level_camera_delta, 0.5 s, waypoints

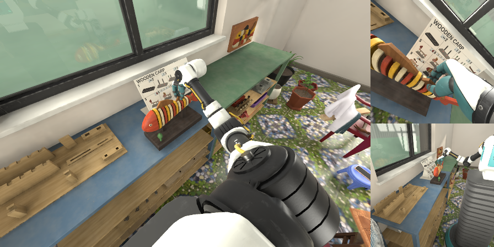R -32 522 644, 3 100 -3, -71 4 71, 4, tips 15 36 124, 24 55 125, 6 54 125, -10 40 62, -20 37 57. Base. Head -43 49. Camera 740, 0 76 65, 100 0 0

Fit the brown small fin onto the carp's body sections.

R500483499500500500526t500484499i501516500m500517500r500500501l501500500 B500500500
